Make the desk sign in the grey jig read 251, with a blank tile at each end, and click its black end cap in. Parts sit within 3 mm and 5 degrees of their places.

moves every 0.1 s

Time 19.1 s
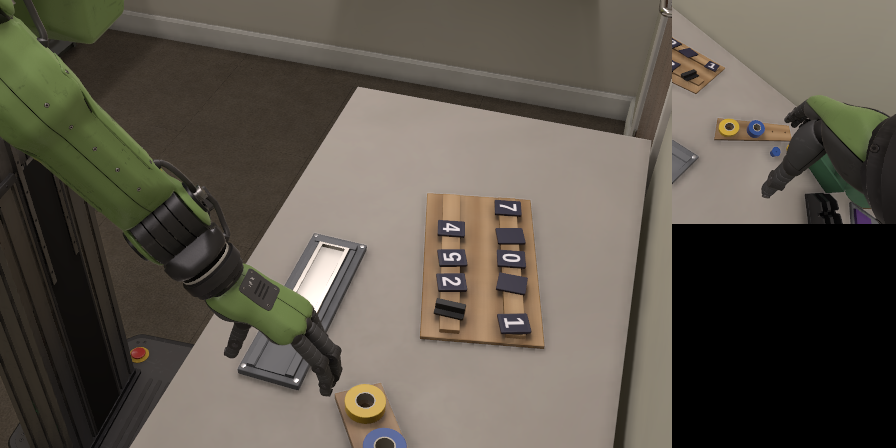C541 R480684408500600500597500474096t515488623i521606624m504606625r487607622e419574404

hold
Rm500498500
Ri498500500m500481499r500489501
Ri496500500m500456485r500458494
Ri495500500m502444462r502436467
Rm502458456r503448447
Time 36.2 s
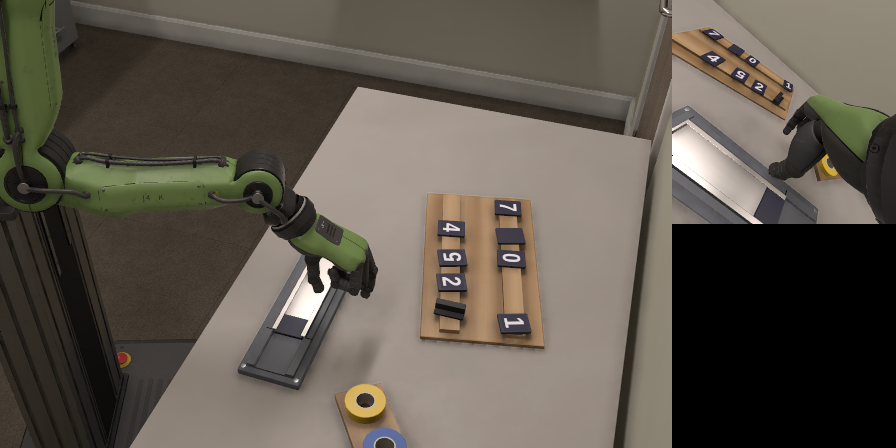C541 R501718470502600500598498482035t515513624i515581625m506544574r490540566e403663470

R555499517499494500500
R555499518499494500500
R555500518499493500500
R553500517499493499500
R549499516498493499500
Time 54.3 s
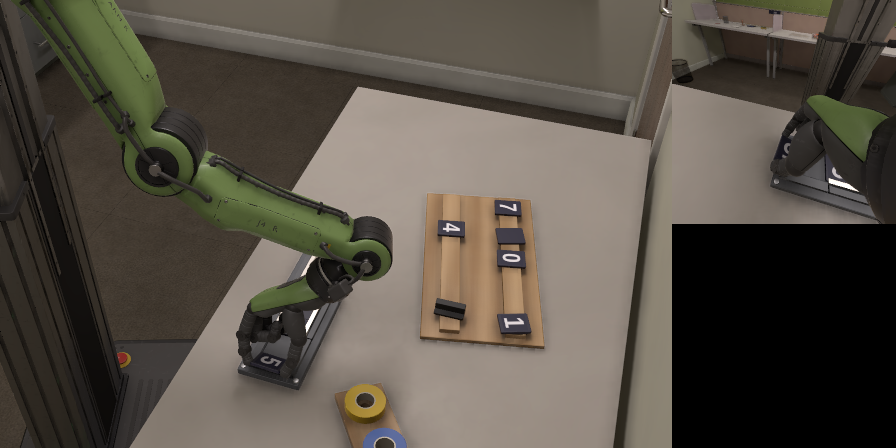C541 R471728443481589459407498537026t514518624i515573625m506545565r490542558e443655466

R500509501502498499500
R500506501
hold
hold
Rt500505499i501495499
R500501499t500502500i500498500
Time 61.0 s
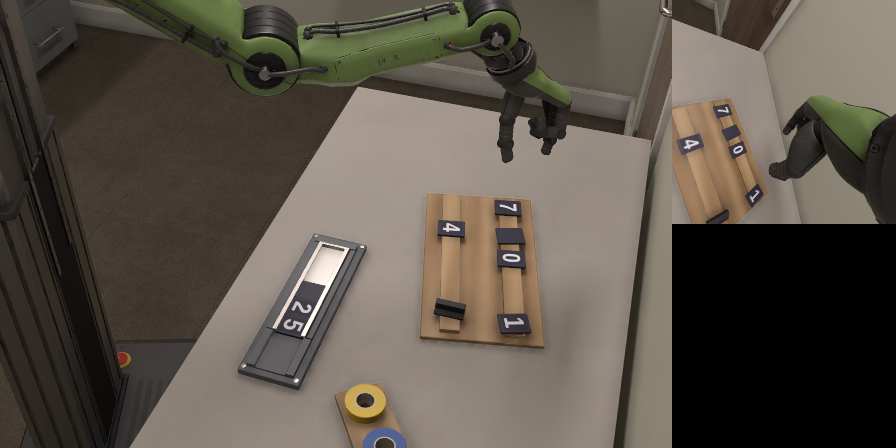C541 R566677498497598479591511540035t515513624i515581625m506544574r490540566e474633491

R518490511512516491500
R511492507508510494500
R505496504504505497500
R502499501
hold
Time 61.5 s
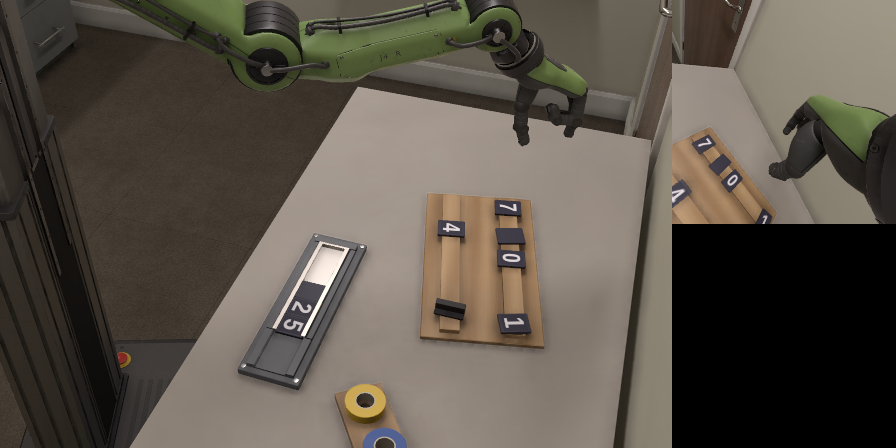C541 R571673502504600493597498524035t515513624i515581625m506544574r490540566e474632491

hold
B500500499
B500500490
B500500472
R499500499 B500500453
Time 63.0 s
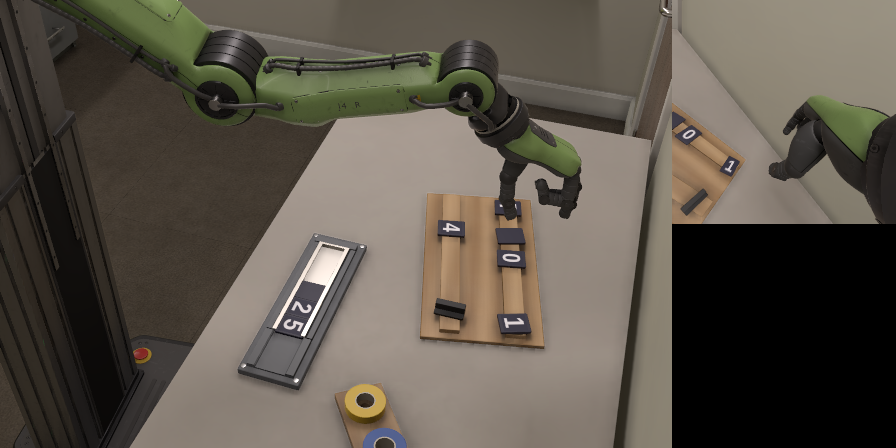C541 R560673459502600492600498500035t515513624i515581625m506544574r490540566e463632472

hold
R500502500
R500506501e500506500
R500512501e500513500
R500518500e500519500
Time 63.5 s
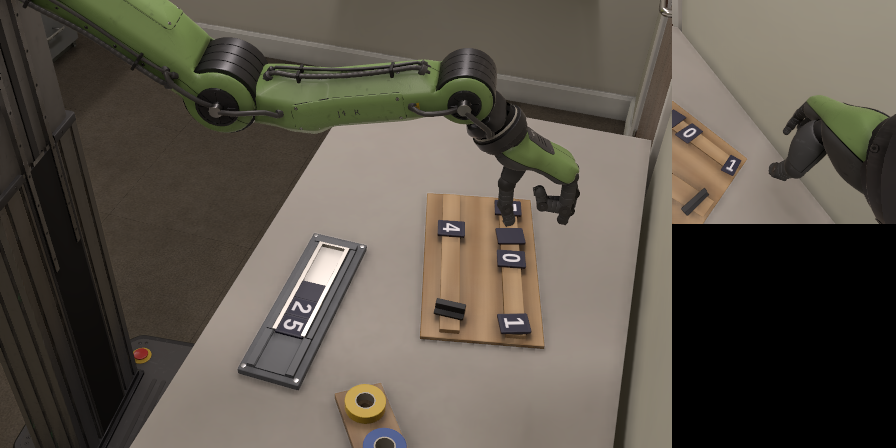C541 R560677460502600492600498500035t515513624i515581625m506544574r490540566e463635472

R500522500e500521500
R500527500e500522500
R500525500e500522500
R500522500e500522500
R500520500e500521500
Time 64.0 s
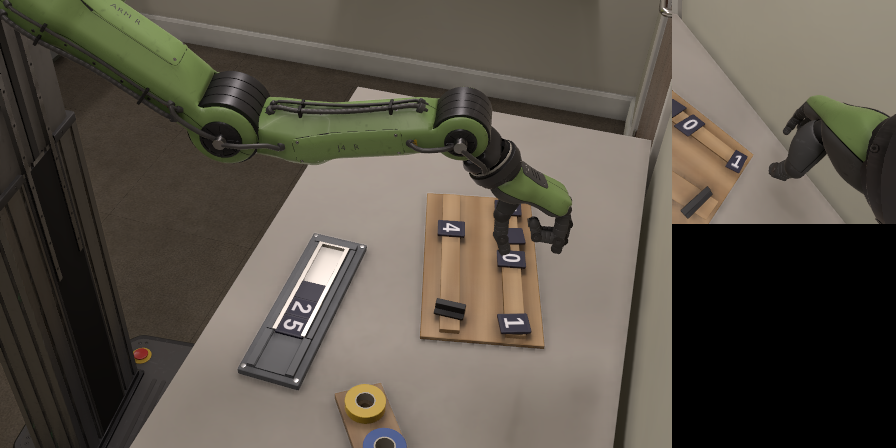C541 R560690459502600492600498500035t515513624i515581625m506544574r490540566e463646472

R500521500e500520500
R500520500e500520500
R500520500e500521500
R500521500e500521500
R500520500e500521500
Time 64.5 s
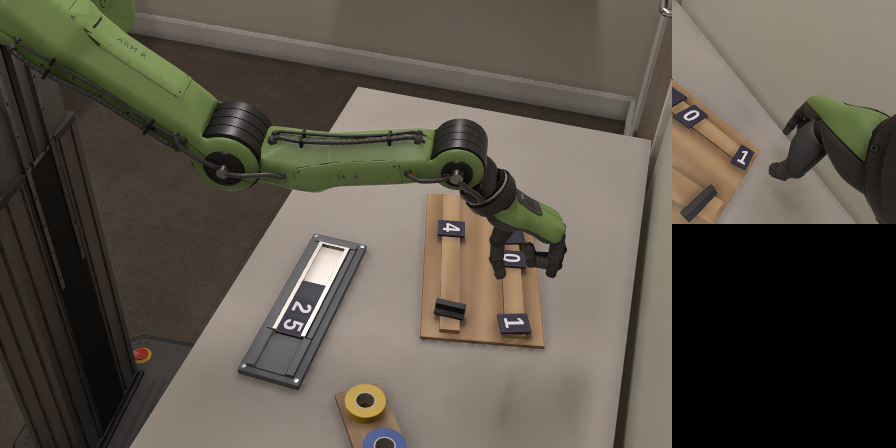C541 R560701459502600492600498500035t515513624i515581625m506544574r490540566e463657472

R500519500e500521500
R500520500e500521500
R500520501e500521500
R500521501e500521500
R500521500e500521500
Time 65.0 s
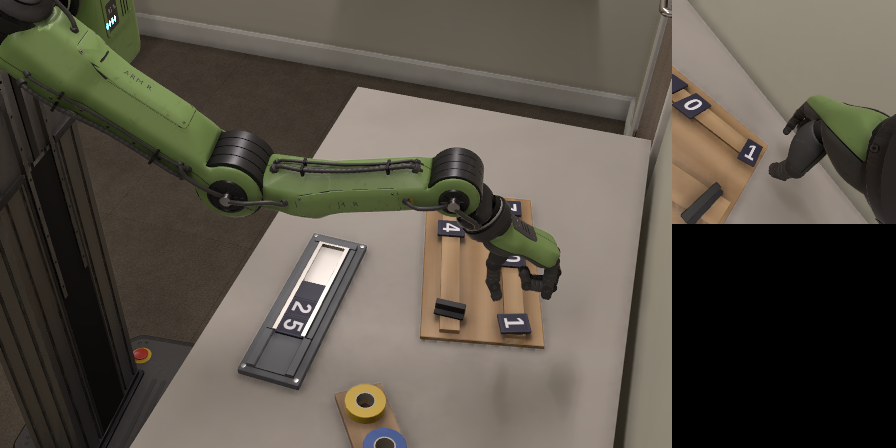C541 R560712459502600492600498500035t515513624i515581625m506544574r490540566e463668472

R500520500e500521500
R500517500e500521500
R500511500e501517500
R500505500e501509500
hold
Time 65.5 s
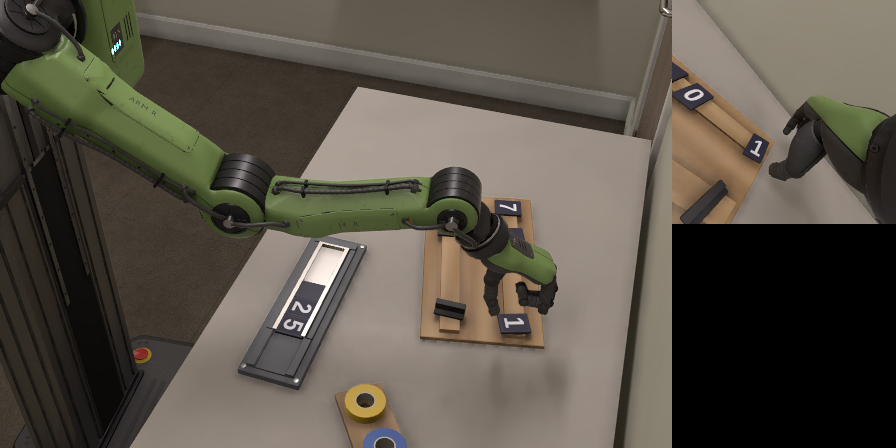C541 R560718459502600492600498500035t515513624i515581625m506544574r490540566e463677472

hold
hold
hold
R501508502
R502516505500499500500
R503524507
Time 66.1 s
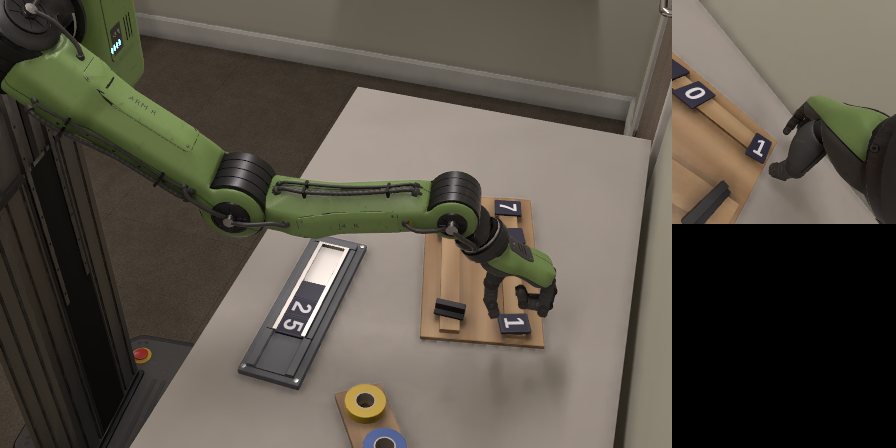C541 R561721460502600492600498501035t515513624i515581625m506544574r490540566e464677472

R503527506500499500500
R502523504
R500516502
R500508500
hold
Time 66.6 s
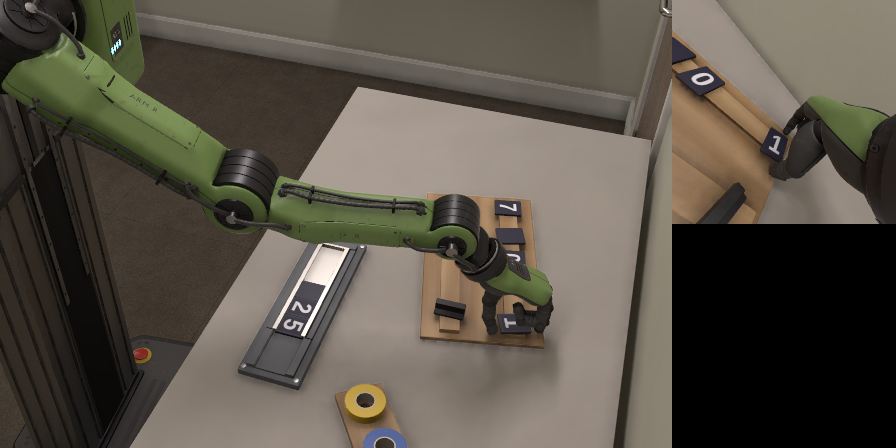C541 R561731462502600492600498502035t515513624i515581625m506544574r490540566e464676473

R500500500
hold
Rt500504500i500496500
Rt500505500i500495500
Ri500495500
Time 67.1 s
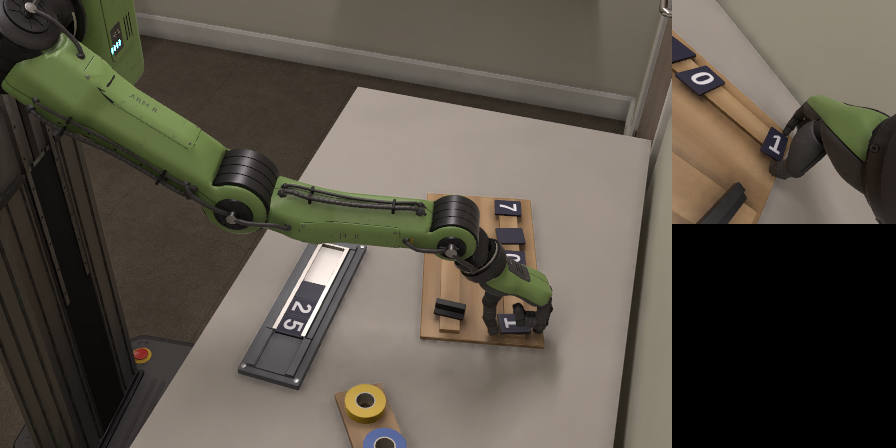C541 R562731462502600492600498502031t515515624i515578625m506544574r490540566e464676473

Rt500504500i500495500
Rt500504500i500495500
Rt500499500i500499500
Rt500504499i500496499m500500499r500500499
Rt501506499i501494499m500500497r500500497
Rt501507499i501493499
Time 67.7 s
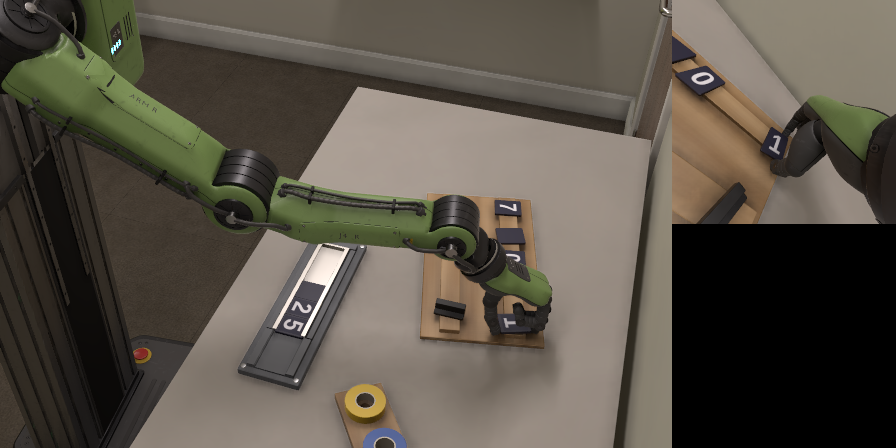C541 R562731462502600492600498502026t515518624i515574625m506544573r490540565e464676473

Rm500500497r500500497
Rm500500497r500500497
Ri500494499m500500497
Rm500500497r500500497
R500499500
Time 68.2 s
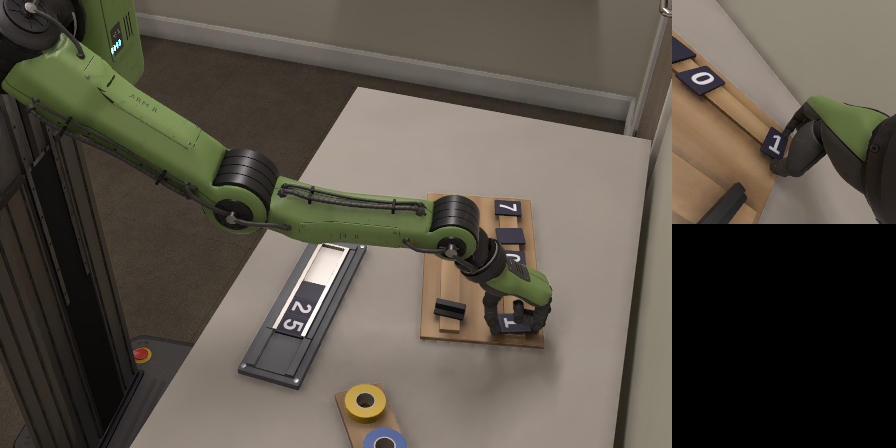C541 R561731462502600492600498502026t515518624i515574625m506544568r490540560e464676473

R500496500m500500497r500501498e500496500
R500489500e500489500
R500481500e500482500
R500474500e499479500
R500473500e499479500
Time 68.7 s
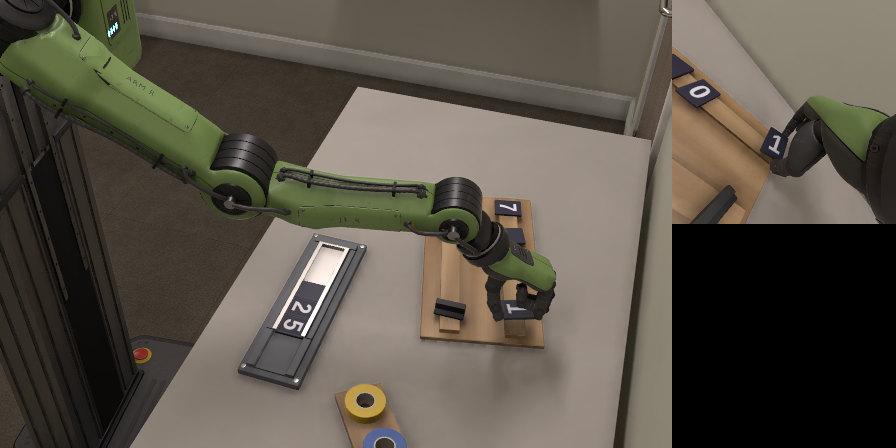C541 R562722462503600492600498502026t515518624i515574625m506544565r490541559e464670473

R500477500e500480500
R500481501e500481500
R500481501e500481500
R500482500e500480500
R499481500t499507499r500501499e500480500
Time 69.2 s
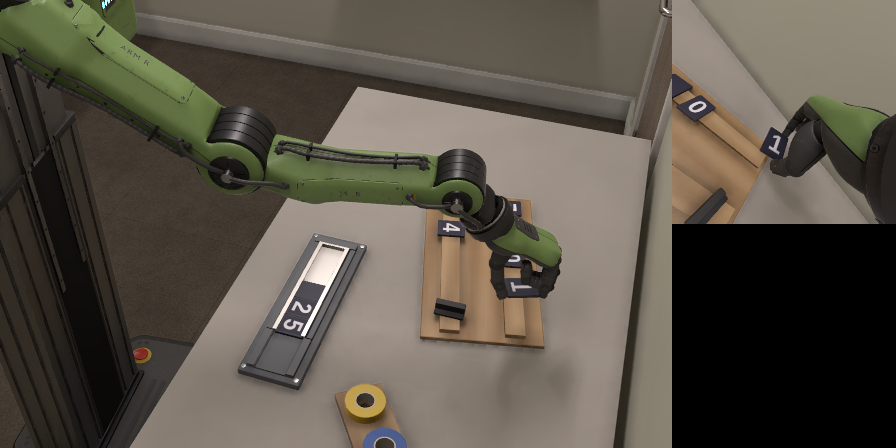C541 R562712462502600492600498502026t515518624i515574625m506544565r490541559e464659473

R500480500e500479500
R500483500e500479500
R500491500e500483500
hold
hold
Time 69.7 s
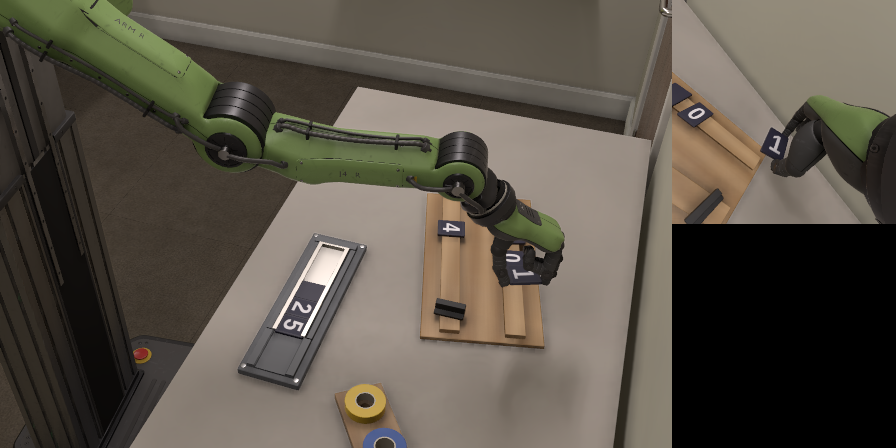C541 R561706462502600492600498502026t514518624i515574625m506544565r490542558e464650473

hold
R500499500
hold
B495500505
B482500518
B466499534
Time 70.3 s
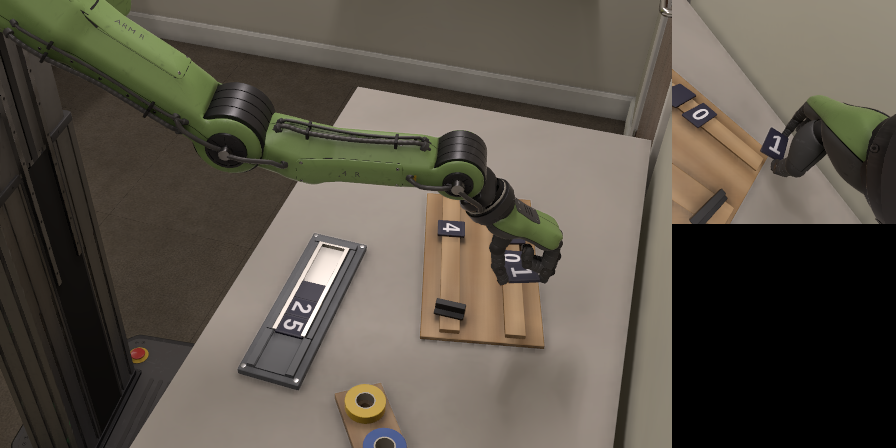C541 R561707465502600492600498503026t514518624i515574625m506544565r490542558e463651475

R497496503t501506499 B454498546
R496495504499499499500 B451498549
B456498542
B469499530
R504503497 B486500513
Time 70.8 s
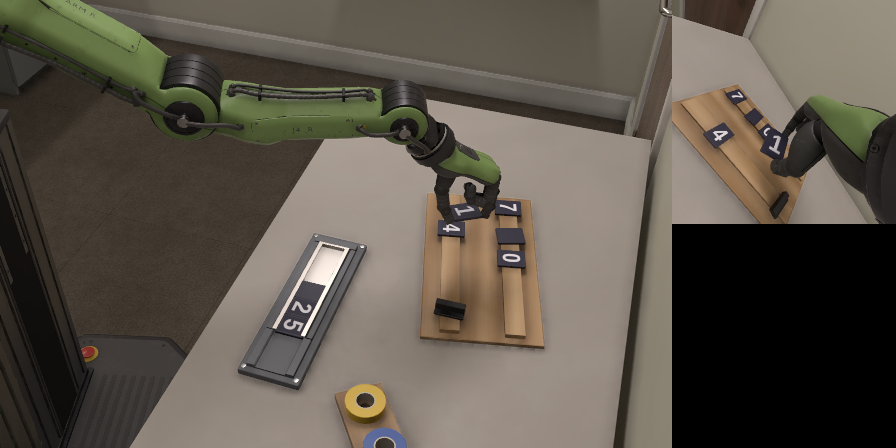C541 R544705497504600492598497520026t515518624i515574625m506544565r490542558e448651490

R504503497
hold
hold
hold
hold
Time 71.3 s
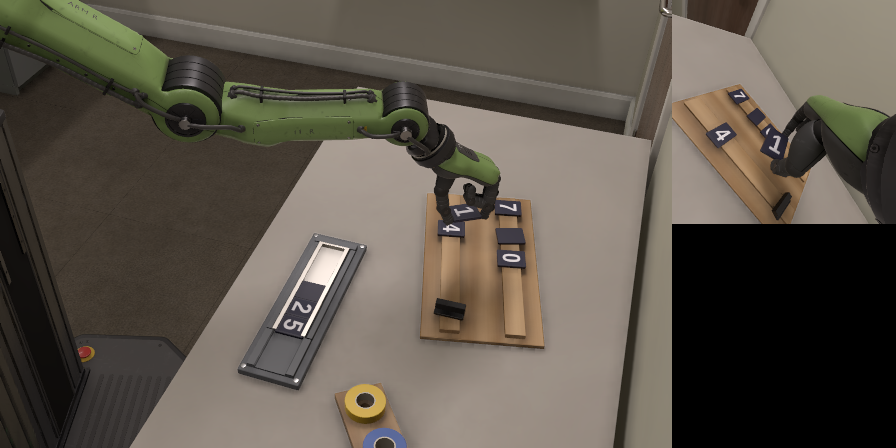C541 R545706496504600492598498520026t515518624i515574625m506544565r490542558e447651490

hold
hold
R496501497501501500500
R489502492501503501500
R477504482502507501500
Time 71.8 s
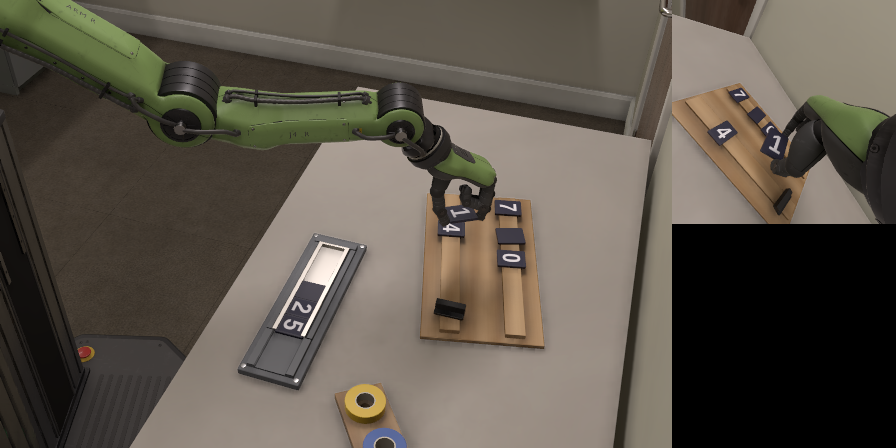C541 R543706495503600492598498518026t515518624i515574625m506544565r490542558e445654490

R468505474503510501500
R460507469503512502500
R457507467502512502500
R455508467501512502500
R455508467500511502500
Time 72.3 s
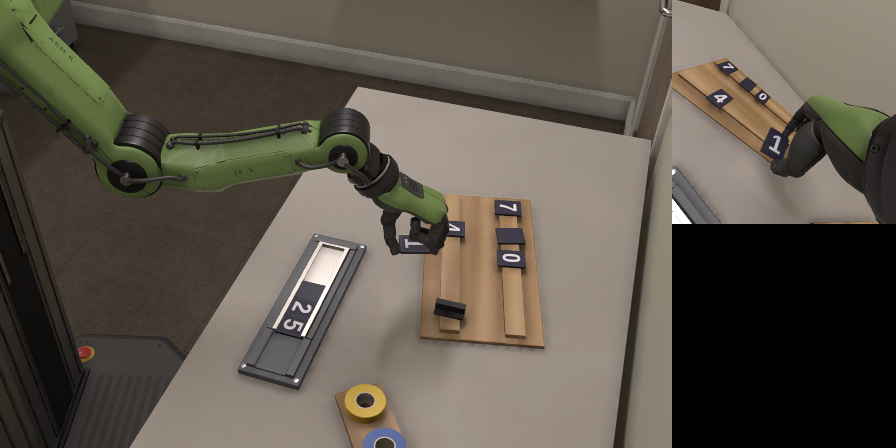C541 R522710480500600496600500497026t515518624i515574625m506544565r490542558e426670483

R455507466499511501500
R455508466498510501500
R455508466498510501500
R456508467497509501500
R456508467496508501500
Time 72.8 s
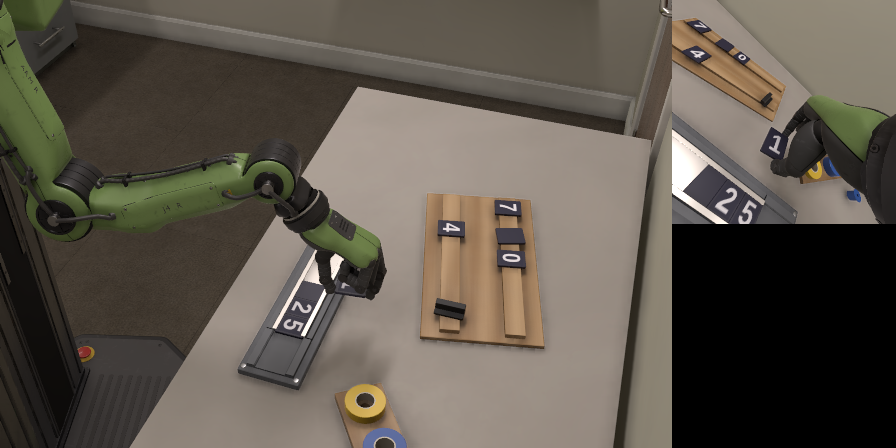C541 R499714462498600493598501479026t515518624i515574625m506544565r490542558e404679471

R456508467495507501500
R455507467495507500500
R457508468495506500500
R463512473496504500500
R472516479498503499500
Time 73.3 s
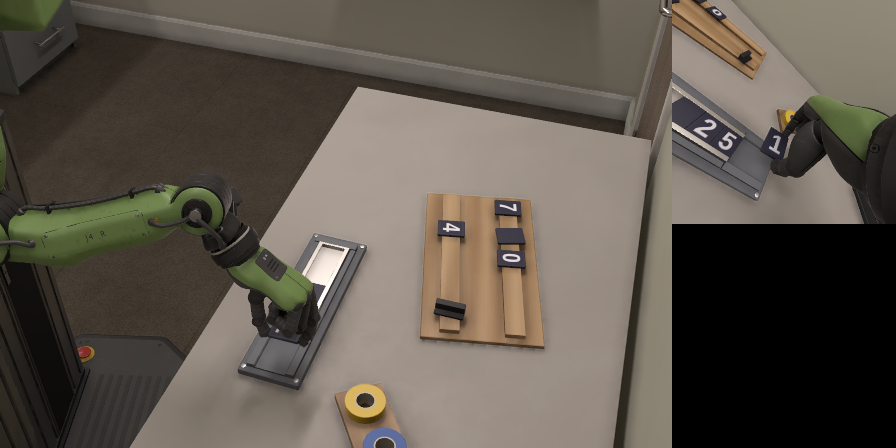C541 R476718446497599485595499468026t515518624i515574625m506544565r490542558e381679457

R484518488
R493517494
R498510498
hold
hold
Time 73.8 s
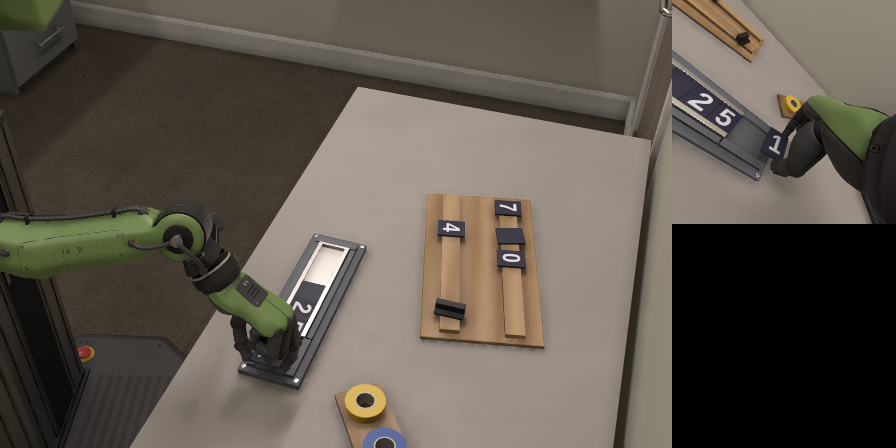C541 R472725442497599485594498467026t515518624i515574625m506544565r490542558e376678454

R500504500501501500500
R500508500501501499500
R500511500501501499500
R500512500501501499500
R500510500501500499500
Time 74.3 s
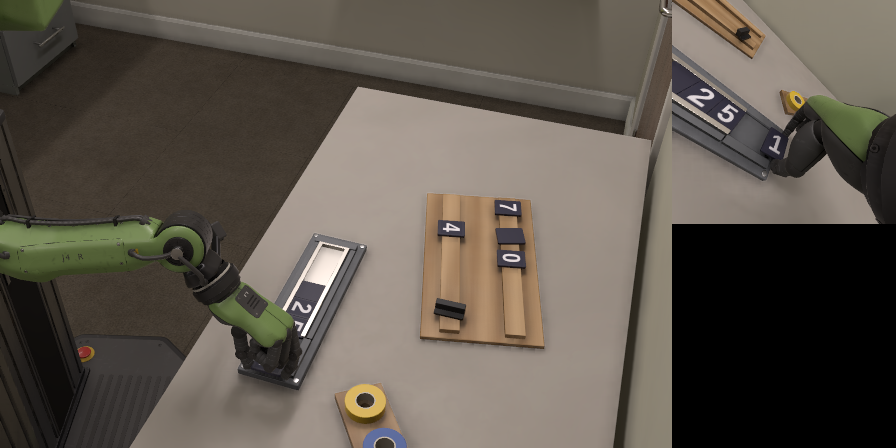C541 R472730442498599488594497466026t515518624i515574625m506544565r490542558e376678455

R500507500
hold
hold
hold
Rt502504500i501495499
Rt500502500i500498500
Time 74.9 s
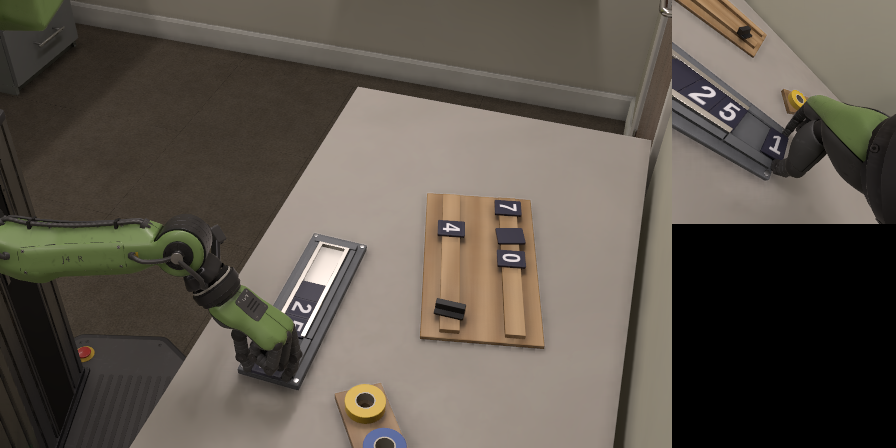C541 R472731442499599488594497466026t514518624i515574625m506544565r490542558e376678455

Rt500499500i500501500
R499501499t500498500i500502500
R497501495500501498500t500496500i500503500
R493500491499500496500t500495500i500504500
R486500491499500496500i500503500
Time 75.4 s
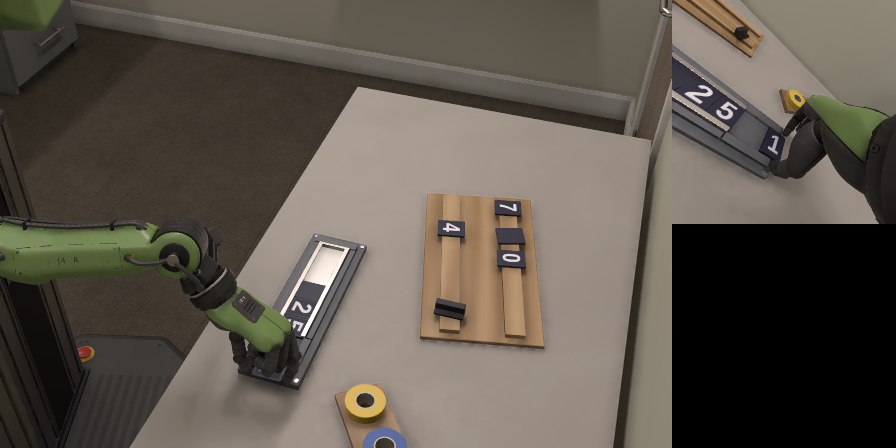C541 R471730441501599487594495466030t514515624i515578625m506544565r490542558e374677454

R480500495500499496500t500497500i500503500m500500501r500500501
R480500503501499497500m500499505r500499504
R484500511502498499500t501500501m500500506r500498506
R494500519502498499500m500500506r500498506
R504500523503498499500m500500504r500499504
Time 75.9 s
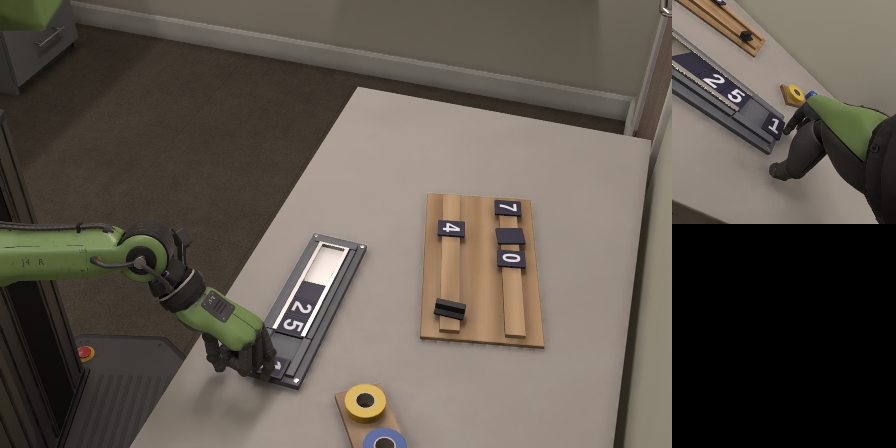C541 R463731444506599490594491468034t514513624i515580625m506544571r490540563e364675452

R508500525503497500500m500500503
R509500526503497500500r500500501
R509500527503497499500r500500501
R509500526503497499500
R508500522503498499500
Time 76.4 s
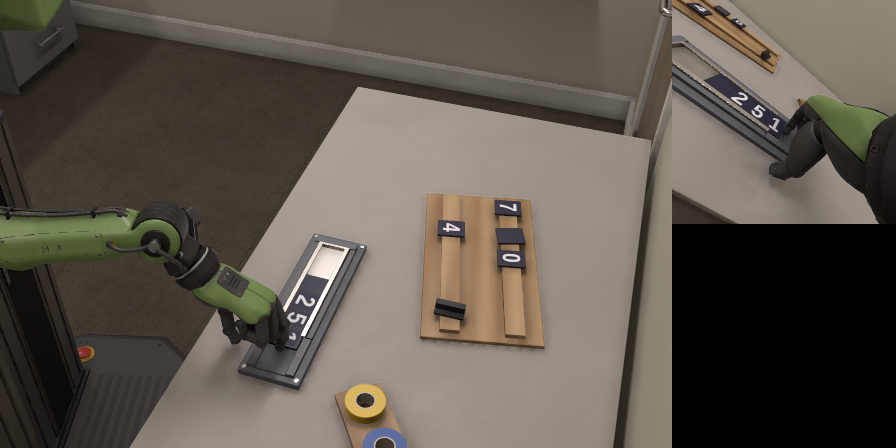C541 R468731457507600495596492472034t514513625i515581625m506543574r490540566e367680463

R506499516502499500500
R503494509
R501487503
R502478499499501501500
R506473497499502501500
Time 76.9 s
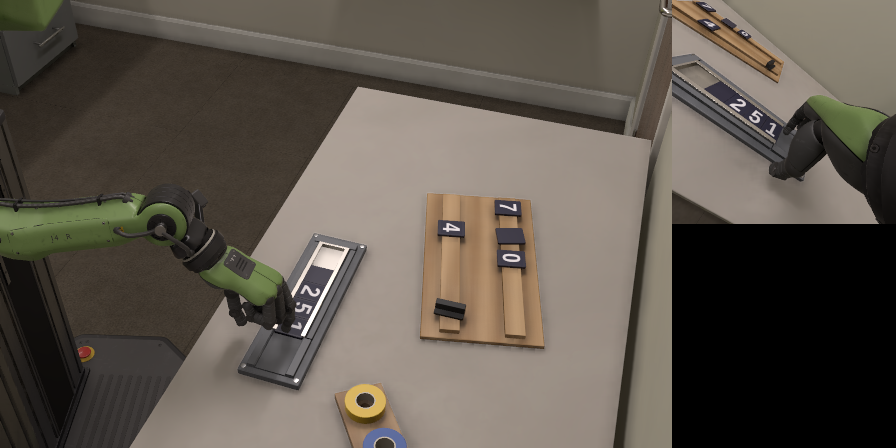C541 R469725461507600497596493473034t515513625i515581625m506544574r490540566e369681465

R517477495499502501500
R527485493499502501500
R539493490500503502500
R547498488500503502500
R551500487500503501500
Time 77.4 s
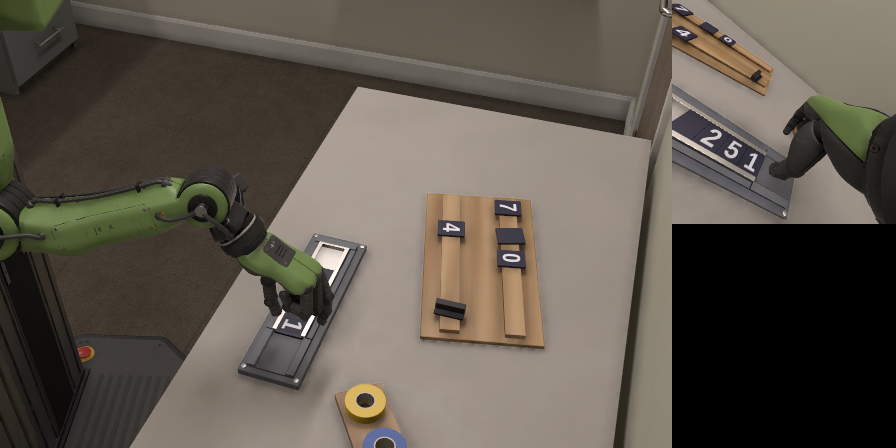C541 R485718457504600495595495468034t515513625i515581625m506544574r490540566e387681465

R551500486500502500500
R551499486500502500500
R550499486501502501500
R547499487501502501500
R543499488501502500500
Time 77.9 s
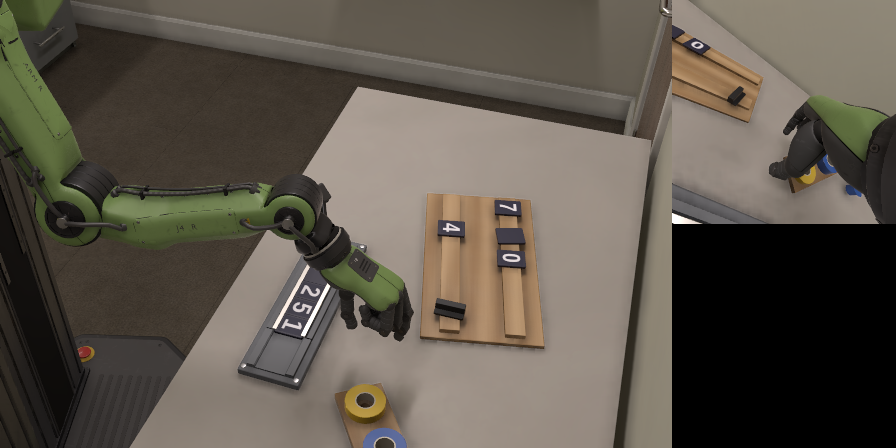C541 R512718450502600497593497465034t515513625i515581625m506544574r490540566e414674466

R532499491501501500500
R519499494
R508500497500500500500
hold
hold
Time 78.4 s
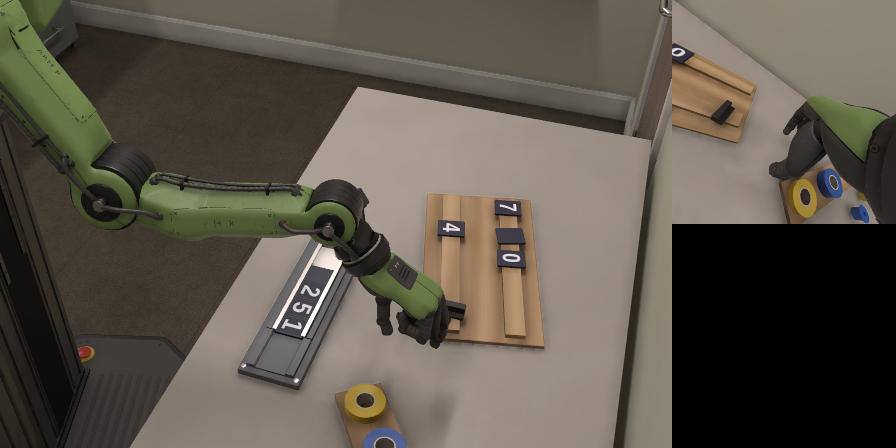C541 R521718447501600497593498464034t515513625i515581625m506544574r490540566e425668466

hold
B501500501
B506500509
B515500525
B525501543
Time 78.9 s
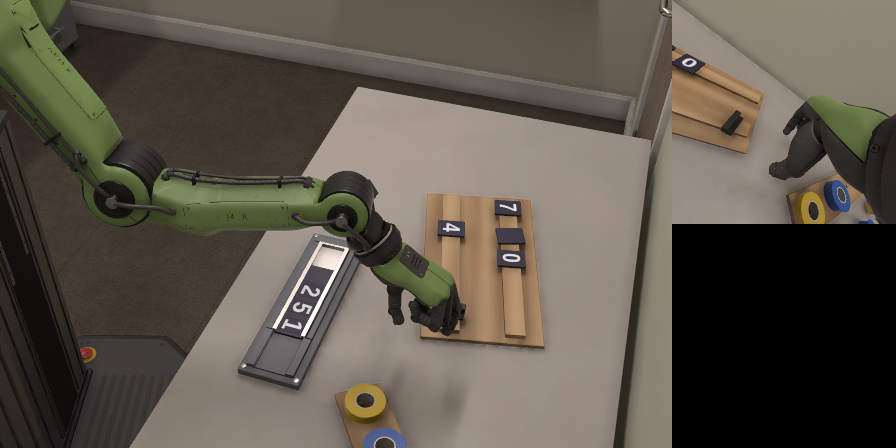C541 R528718455502600498595497468034t515513625i515581625m506544574r490540566e429668468

R504502502 B533502556
B537502563
B539502564
R499499500 B536502561
B531501552
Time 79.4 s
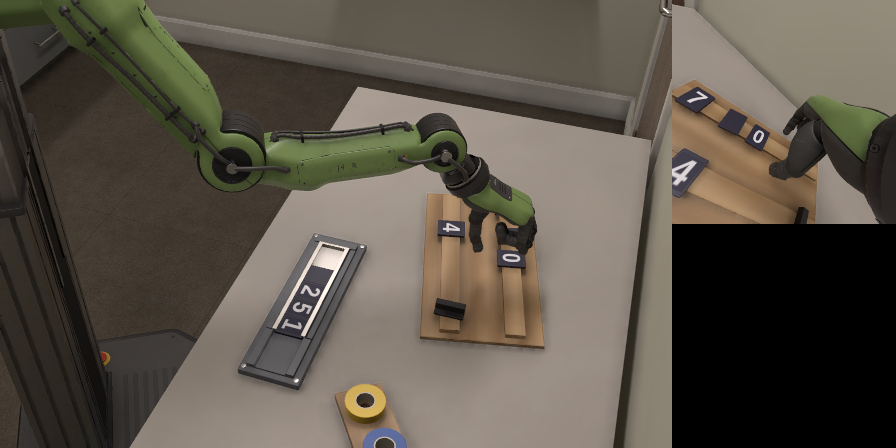C541 R561719496502600498600498491034t515513625i515581625m506544574r490540566e460668485

B522501537
R498499499 B512500520
R497498498
hold
hold
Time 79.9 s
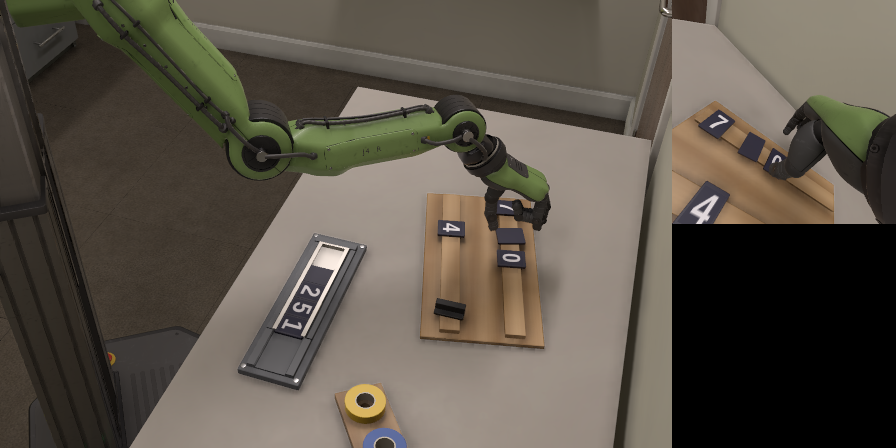C541 R566718505502600498600498495034t515513625i515581625m506544574r490540566e469668492

hold
hold
hold
hold
R499500500
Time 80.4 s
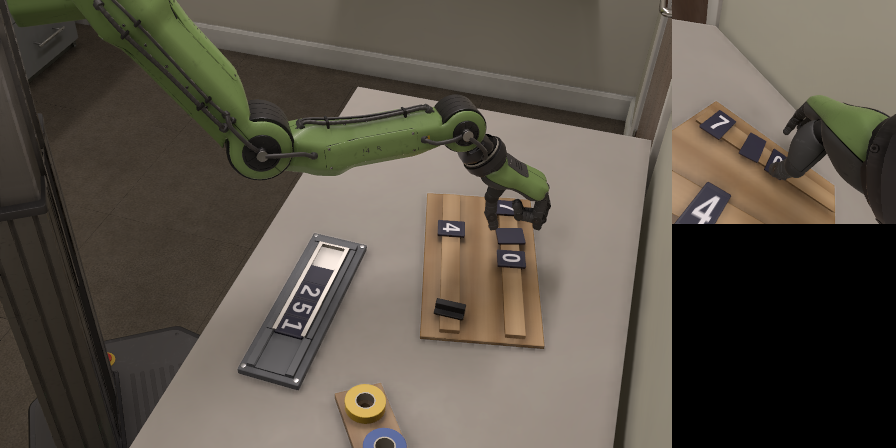C541 R567718505502600498600498495034t515513625i515581625m506544574r490540566e469668492

R500504502
R501509505500499500500
R502515509501498500500
R503520512501498500500
R502521510501498500500
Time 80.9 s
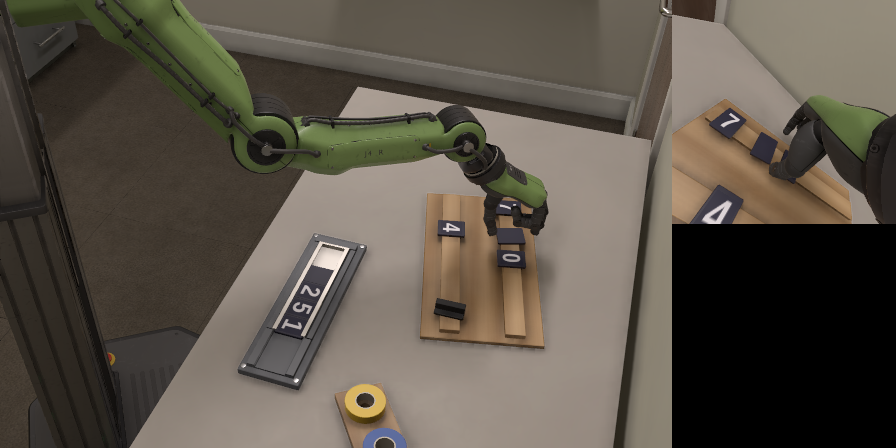C541 R568725509502600500600498498034t515513625i515581625m506544574r490540566e470668494

R501518506
R500514502
R500510500
R500506500500500500500
hold
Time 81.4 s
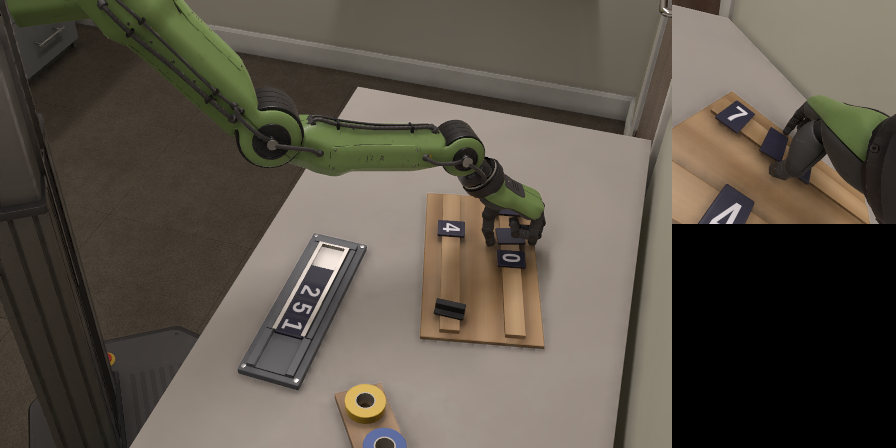C541 R568731510502600500600498499034t515513625i515581625m506544574r490540566e472666496

hold
R500499500
Rt500504500i500496500
Rt500505500i500495500
Ri500495500
Rt500504500i500495500
Rt500504500i500495500
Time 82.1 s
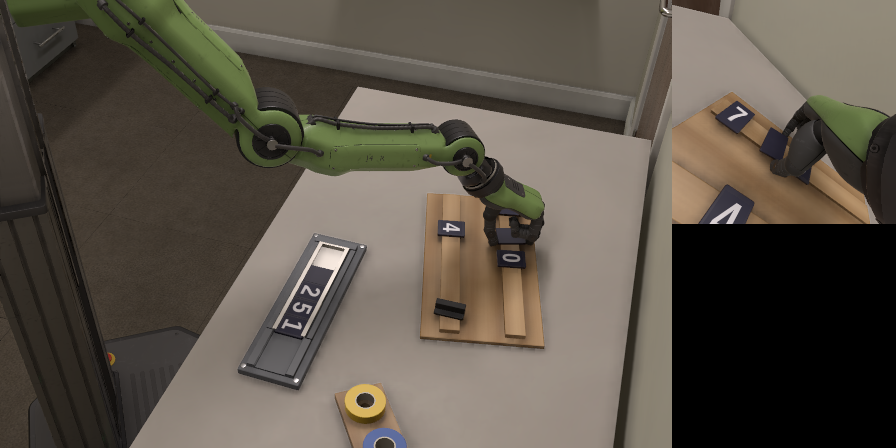C541 R568731510502600500600498499027t515517625i515575625m506544574r490540566e472666496

Rt500501500i500499500
Rt501505499i501495499m500500499r500500499
Rt501506499i501494499m500500497r500500497
Rt501508499i501493499
Rt500507499m500500497r500500497
Rm500500497r500500497
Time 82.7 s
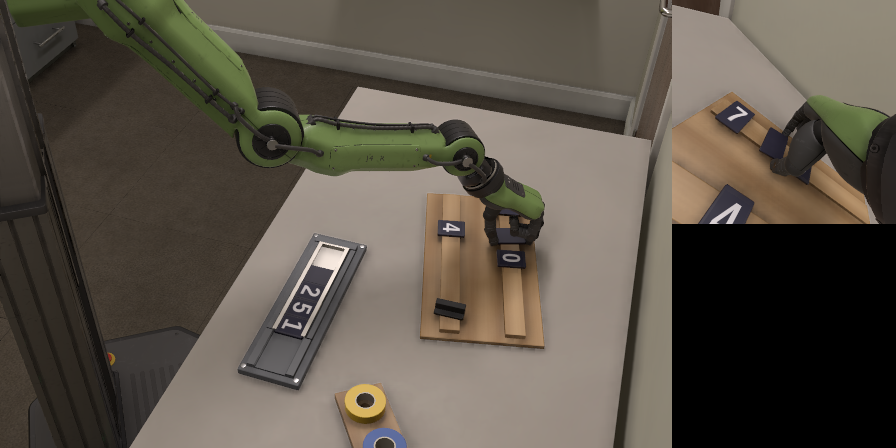C541 R568731510502600500600498499026t515518624i515574625m506544570r490540562e472666496

Rm500500497
Rm500500497r500500497
R500499500
R500493500m500501498r500501498
R499485500
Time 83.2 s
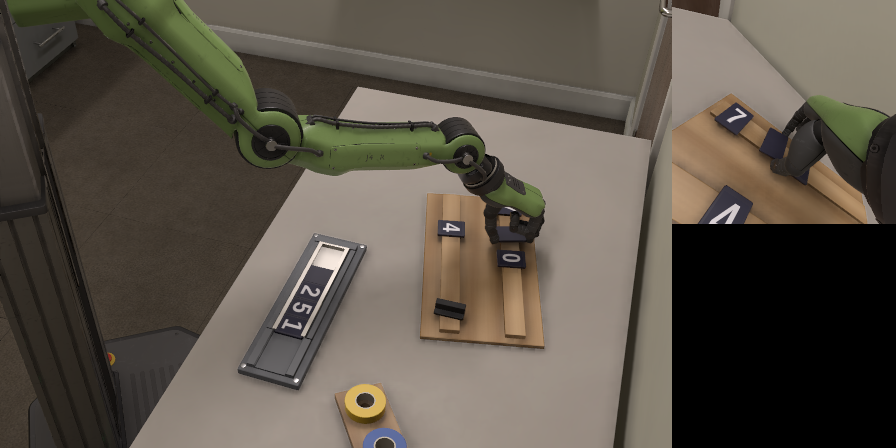C541 R568729510502600500600498499026t515518624i515574625m506544566r490541559e472667496

R497476499499500500500
R493472497499501500500
R485476492499501500500
R475486487498502500500
R464494481498503501500
